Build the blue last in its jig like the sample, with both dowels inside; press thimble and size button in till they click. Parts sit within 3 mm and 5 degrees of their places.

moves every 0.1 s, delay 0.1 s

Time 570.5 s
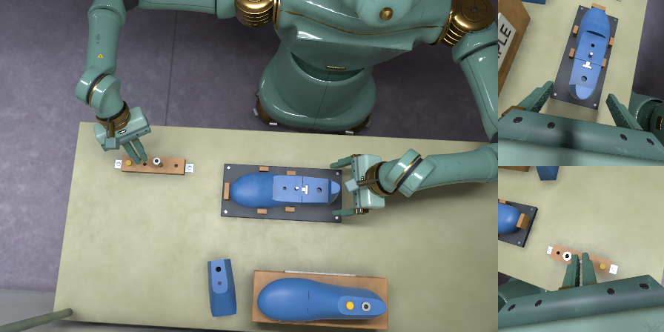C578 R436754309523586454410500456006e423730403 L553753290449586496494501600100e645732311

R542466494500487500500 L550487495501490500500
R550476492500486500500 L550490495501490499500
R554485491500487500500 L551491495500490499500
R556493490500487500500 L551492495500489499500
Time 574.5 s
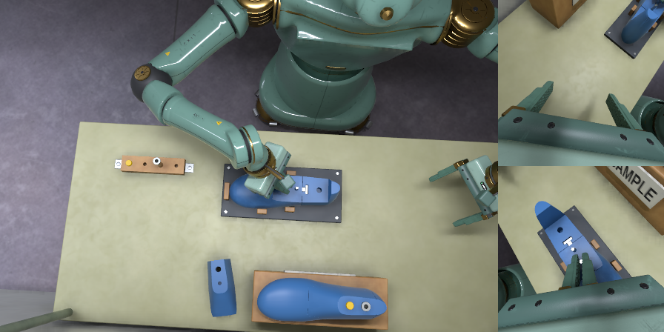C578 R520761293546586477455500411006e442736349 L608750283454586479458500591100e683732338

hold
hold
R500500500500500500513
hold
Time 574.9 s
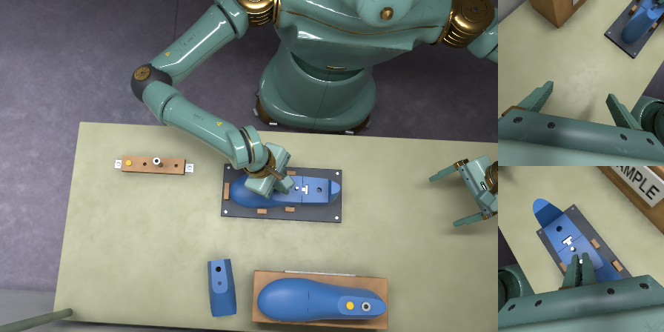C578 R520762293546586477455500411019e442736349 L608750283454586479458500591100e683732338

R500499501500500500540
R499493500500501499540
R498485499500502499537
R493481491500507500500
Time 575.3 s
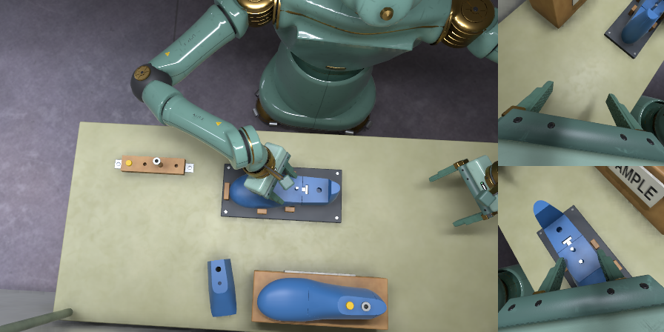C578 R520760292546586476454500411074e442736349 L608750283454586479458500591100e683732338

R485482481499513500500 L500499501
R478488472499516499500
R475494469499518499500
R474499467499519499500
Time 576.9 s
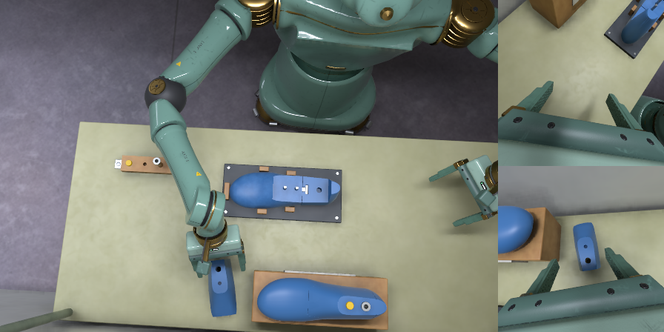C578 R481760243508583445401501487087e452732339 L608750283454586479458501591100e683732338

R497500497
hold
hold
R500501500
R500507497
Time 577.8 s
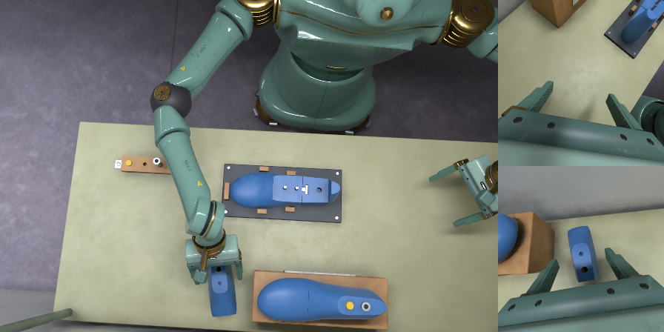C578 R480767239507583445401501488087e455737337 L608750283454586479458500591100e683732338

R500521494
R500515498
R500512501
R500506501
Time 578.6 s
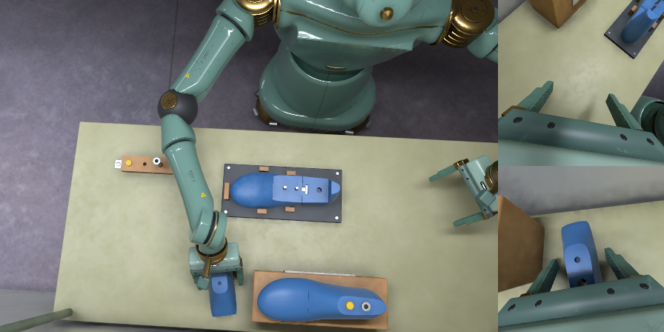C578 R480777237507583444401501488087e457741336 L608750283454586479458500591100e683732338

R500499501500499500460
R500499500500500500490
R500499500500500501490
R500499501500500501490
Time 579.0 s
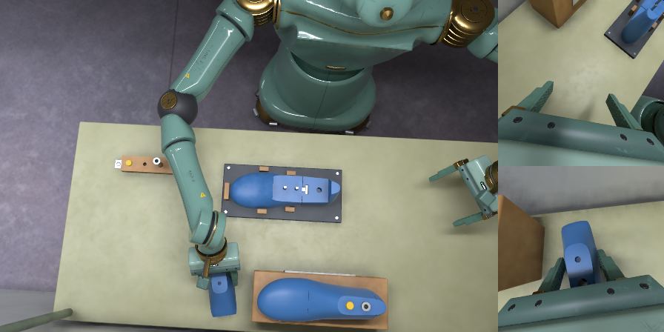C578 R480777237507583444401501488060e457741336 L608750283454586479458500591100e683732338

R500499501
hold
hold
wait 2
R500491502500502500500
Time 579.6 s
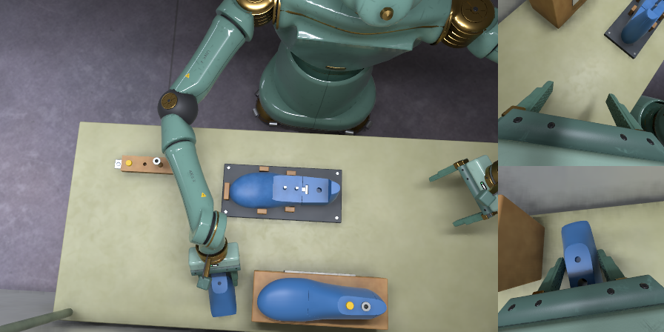C578 R480777237507583445401500488060e457741336 L608750283454586479458500591100e683732338

R500483505500504500500
R501476514500508500500
R503475524500513500500
R505477532500517500500
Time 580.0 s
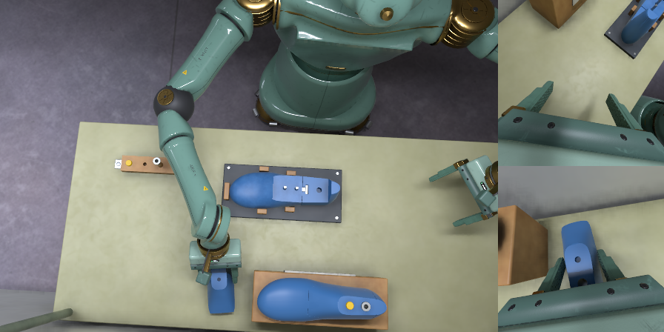C578 R480770242500583444400500500060e453737338 L608750283454586479458500591100e683732338

R506478537500519500500
R508480541500520500500
R509481542500520499500e490477509
R510482541500520499500e493470508
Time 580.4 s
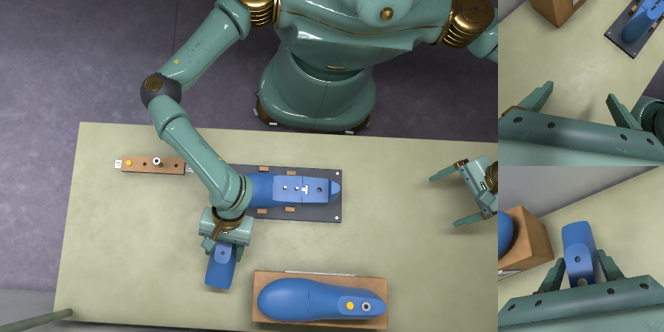C578 R483761258485583446404500528060e447730343 L608750283454586479458500591100e683732338

R510482541501519500500e497465507
R511481542501520500500e502464505
R513481542501520500500e506464503
R515482541501520500500e510465501
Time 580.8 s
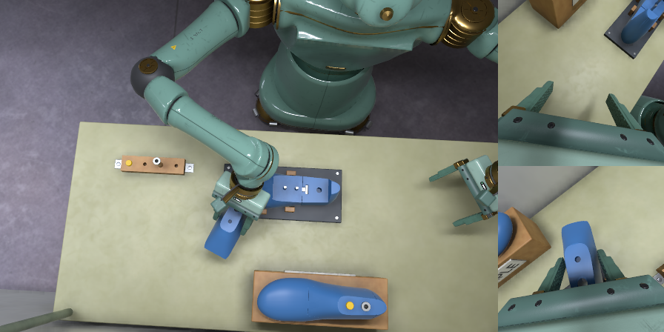C578 R488754275470583452416501554060e447716346 L608750284454586479458500591100e683732338

R517483540501520500500e514464500
R520482539501520500500e519463499 L500499501e501499501
R522482538500520500500e523463499 Le499502499
R525483535500520500500e526468496
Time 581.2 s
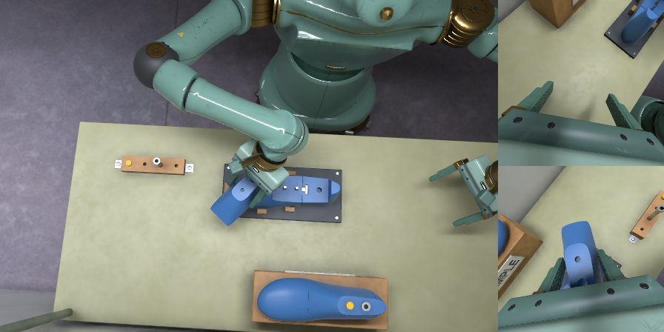C578 R495747291458583463434500576060e454701345 L608750284454586479458500591100e683732337

R530482531501520500500e532469494
R536485523501520499500e542473489
R540490513501520499500e546480486
R541499501501520500500e549490482
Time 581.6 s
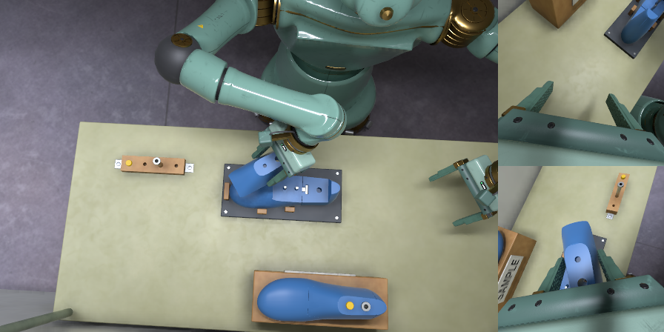C578 R509741301449583477459500591060e470690341 L608750284454586479458500591100e683733337

R539506491500520500500e551497481
R535515485500519500500e548507480
R530522484499519499500e542516480
R523526487500517499500e533518484
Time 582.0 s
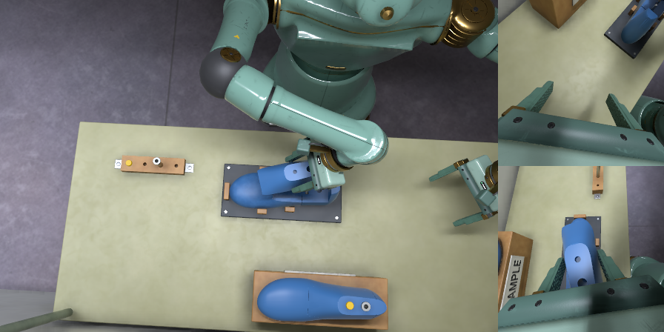C578 R522746296444583492484499599060e487690335 L608750284454586479458501591100e683732337

R517525492500514500500e525516489
R510519497499510500500e515513492
R506513499499506500500
R503506500
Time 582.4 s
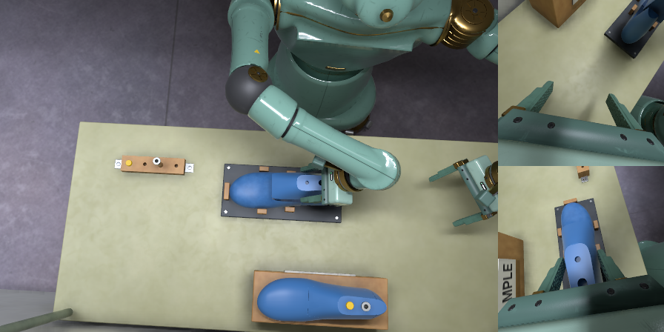C578 R529756293444583502504500600060e499698329 L608750283454586479458500591100e683733337

hold
hold
hold
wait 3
R500500500500501500500
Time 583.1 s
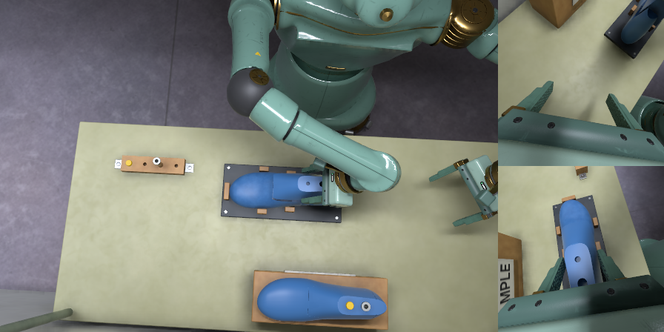C578 R529756293444583502504500600060e499699329 L608750283454586479458500591100e683733337

R501501500500502501500
R501503499501502502500
R501504500
R500505501
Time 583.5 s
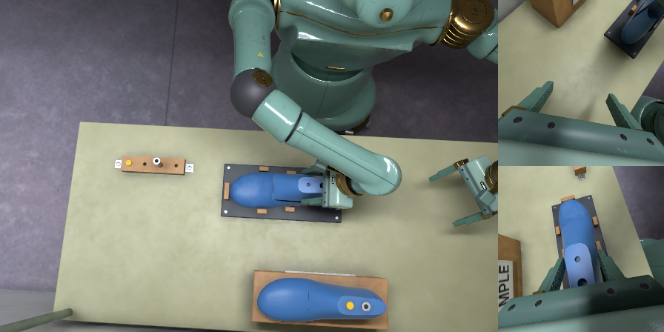C578 R529758292443582504506499600060e500699329 L608750283454586479458500591100e683733337

R500505501
R500505500
R501504500
R500504501
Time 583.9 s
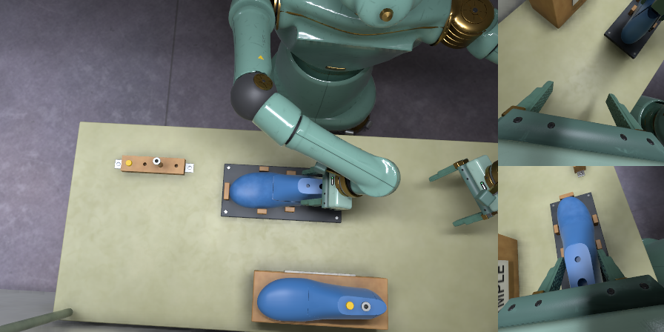C578 R529760292443582504506499600060e501702328 L608750283454586479458500591100e683733337

R500504501
hold
hold
R500499501500500500526
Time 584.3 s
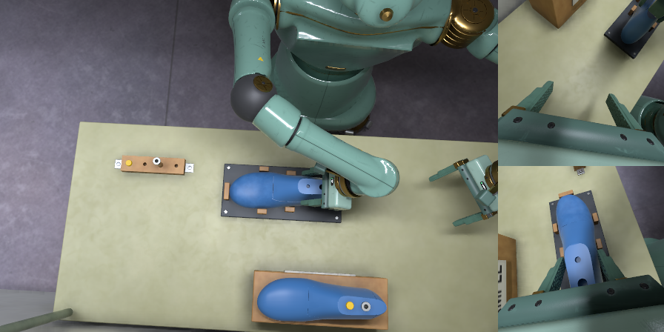C578 R529762292443582504506500600060e500702327 L608750284454586479458500591100e683733337

R500497501
R500488501
R498478501500500500460
R489468503500500500460
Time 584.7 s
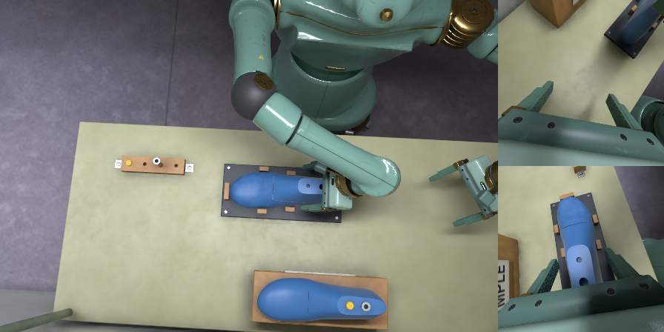C578 R529757292442582504506500600080e501699329 L608750283454586479458500591100e683733337

R478465506500499499460
R464472509500498498486
R454482511500498498500
R449491511500498498500
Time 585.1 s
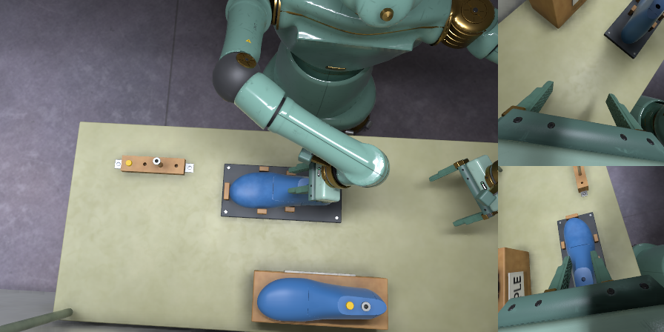C578 R515746295444583502504500600036e487690335 L608750284454586479459500591100e683733337

R448496511500498498500
R447499512500498498500
R447502512500498498500
R447504512500498498500
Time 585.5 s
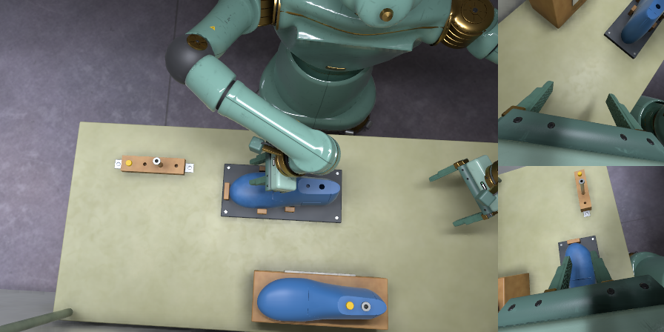C578 R496745299447585501501500600036e471690342 L608750283454586479458500591100e683733337

R447505511500498498500
R447506512
R448507512500498499500
R448508511500498498500
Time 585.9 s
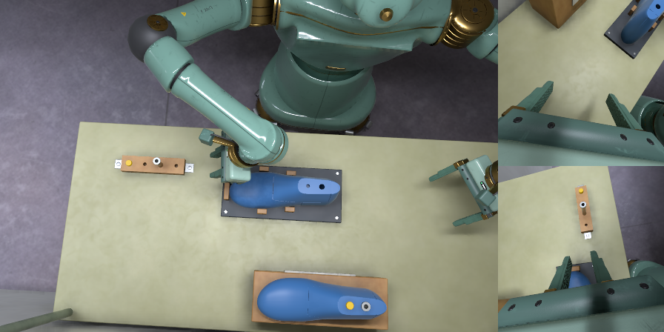C578 R472748305450587499497500600036e448694357 L608750284454586479459500591100e683733337

R448509511500498498500
R451509511
R456509510500499500500e475520528
R467507508e482519519
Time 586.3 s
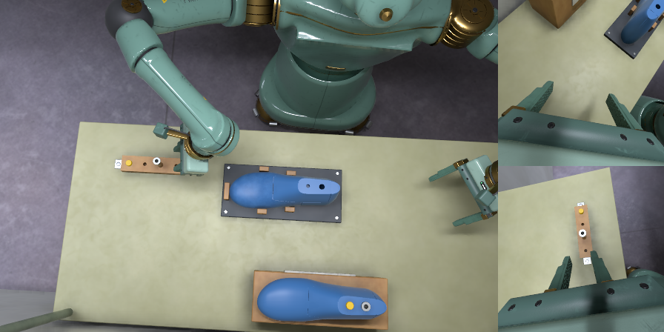C578 R451752309453588498495500600036e436701370 L608750284454586479458500591100e683733337

R478504505500500500500e489513512
R490501503
R497500501
hold
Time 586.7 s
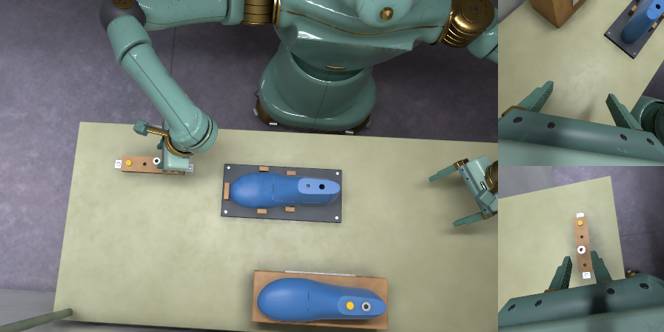C578 R446753310453588497495500600036e433705373 L608750284454586479458501591100e683732337

hold
hold
R500499501
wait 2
R493506500
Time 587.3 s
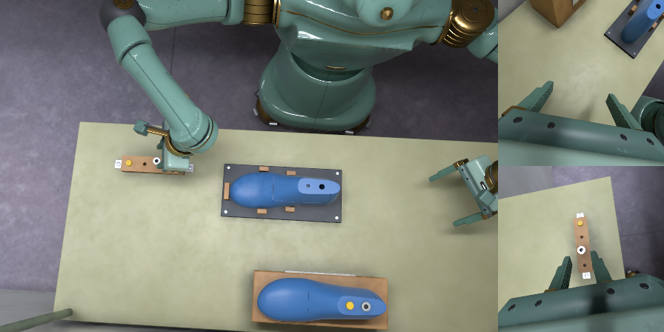C578 R446753310453588498495500600036e433705373 L608750284454586479458500591100e683732337

R487512500
R485516500
R487516500
R493514500
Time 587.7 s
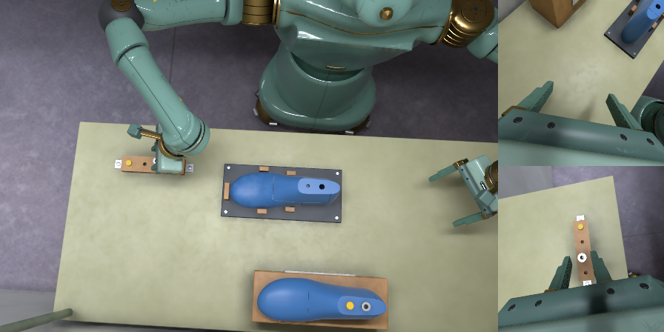C578 R441759310453588498495500600036e431708375 L608750284454586479458500591100e683732337

R498511500
R500505500
hold
hold
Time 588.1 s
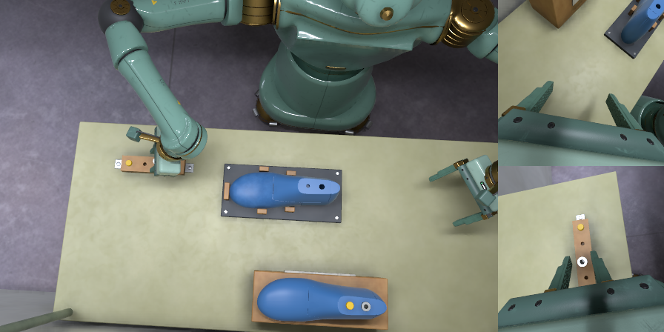C578 R439763310453588498495500600036e430710375 L608750284454586479458500591100e683732337

R500500501500500500464
hold
hold
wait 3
R500491501
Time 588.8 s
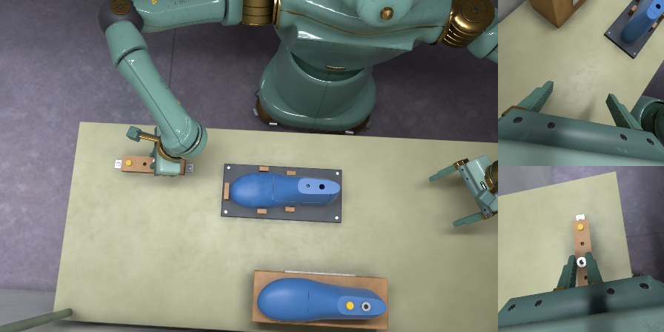C578 R439763310453588498495500600018e430711375 L608750284454586479458500591100e683732337

R501482501
R504475500500499500500
R509473500500498500500
R522472498500496500500
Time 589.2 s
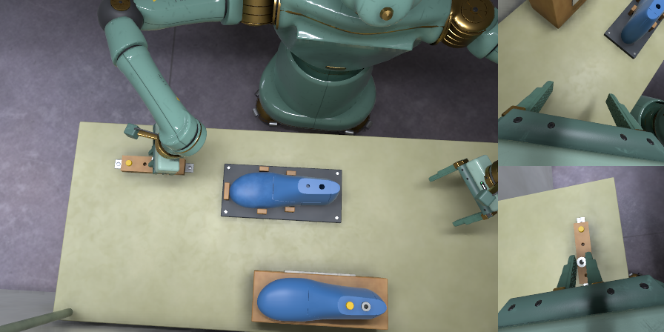C578 R440755310453588497494500600018e432706375 L608750284454586479458500591100e683732337

R535473497500493500500
R546476496500489501500
R551479495500486500500
R554482495500485500500
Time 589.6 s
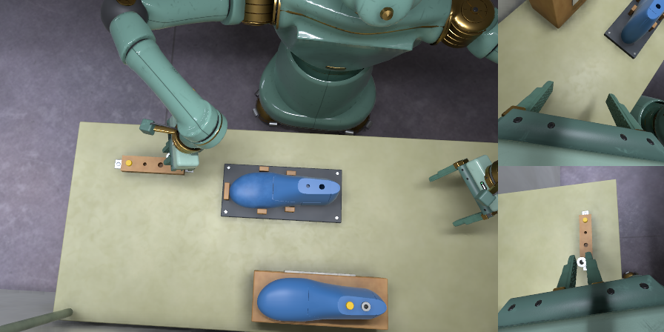C578 R456745308453588491482500598018e438698369 L608750284454586479458500591100e683732337

R555484495500485499500
R555486494500485499500
R555488494500485499500
R556489494500485500500
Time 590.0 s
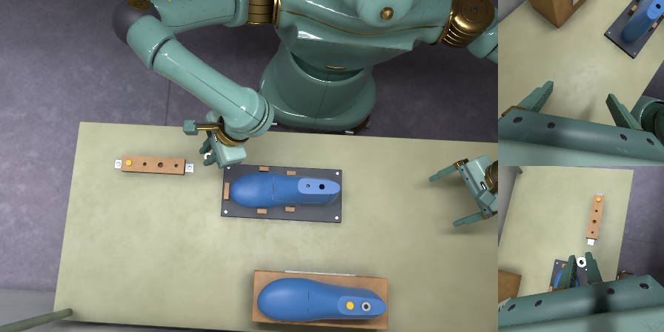C578 R479738306456588482461500592018e448692360 L608750284455586479458501591100e683732337

R557489494500484500500
R557490494500484499500
R557491493500485499500
R557493493500485499500
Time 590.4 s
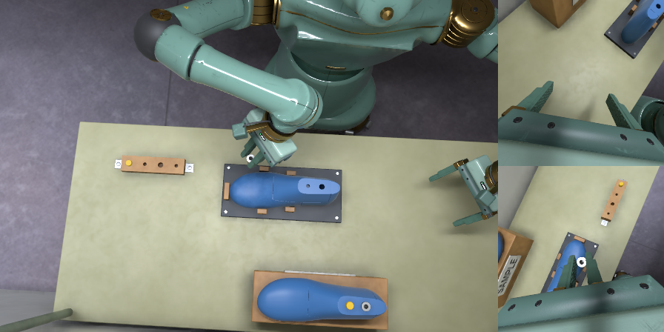C578 R502734303461588473442500581018e461687350 L608750284455586479458501591100e683732337

R557495493500485499500
R557496492499485499500
R556498492499486499500
R550501491500489499500
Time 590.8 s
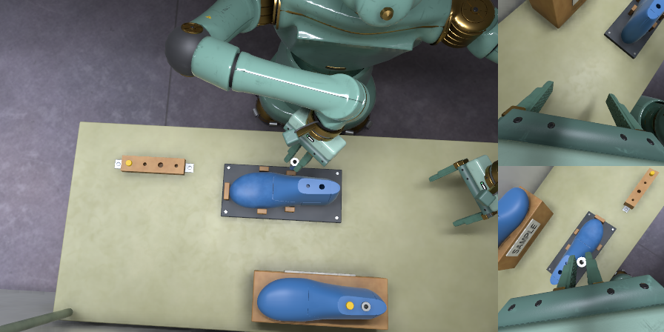C578 R526732300468588465426500567018e478685342 L608750284455586479458501591100e683732337

R540504491500493500500
R526508492
R513509494499499499500
R504506497
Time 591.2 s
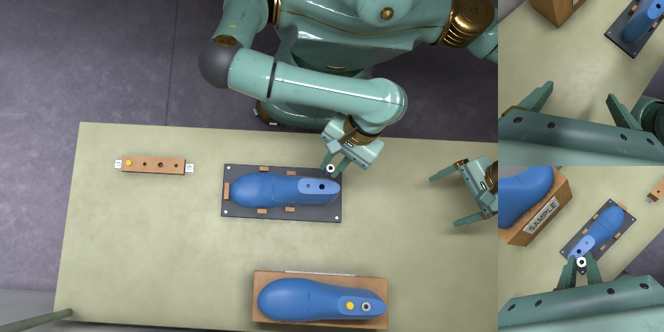C578 R541734296471588463420499561018e488687337 L608750283454586479458501591100e683732337

R501502499
hold
hold
hold
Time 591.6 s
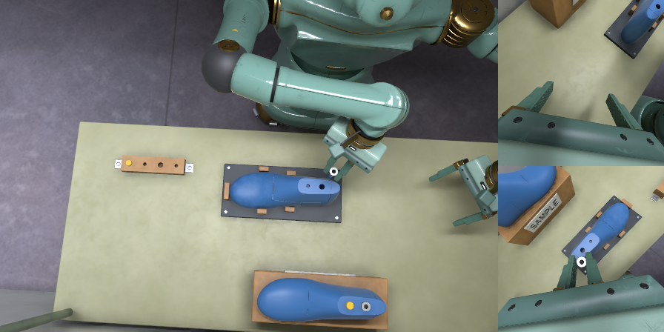C578 R542735296472588462420500560018e488687337 L608750284454586479458500591100e683732337

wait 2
R499499500
R498500498
R497500496
R496501496
R496500496
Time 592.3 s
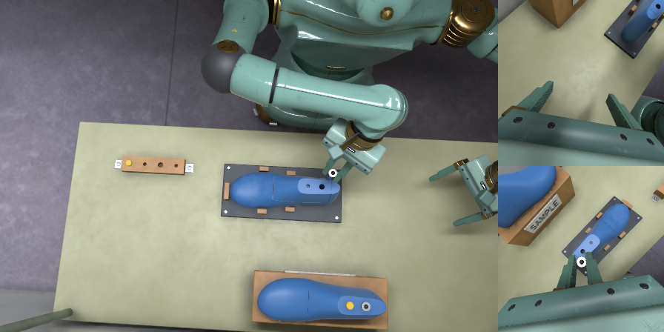C578 R541736294472588463420500560018e487688337 L608750283454586479458500591100e683732337

R497500496
R497500496
R497501496
R497501496
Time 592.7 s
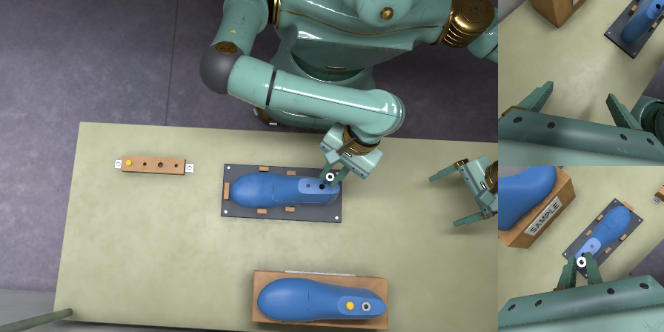C578 R540736293472588463420500560018e487688337 L608750284454586479458500591100e683732337

R497500496
R496500496
R497501497
R499504499
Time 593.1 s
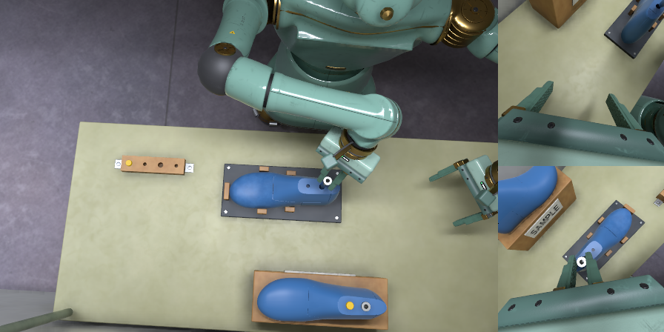C578 R538737291472588462420500560018e486689336 L608750284454586479458500591100e683732337

R500505500
R500505501
R500505501
R500505501
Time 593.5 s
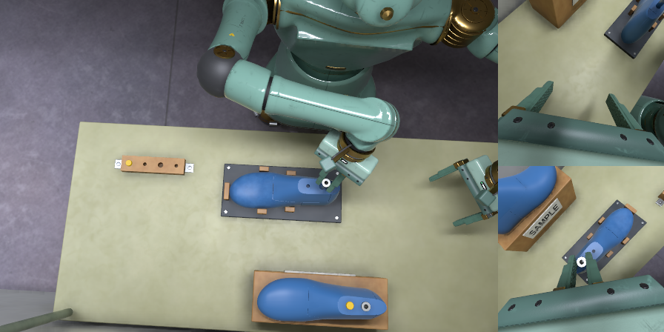C578 R538739290472588462420500560018e485690336 L608750284454586479458500591100e683732337

R500505500
R500505500
R500505501
R500505501
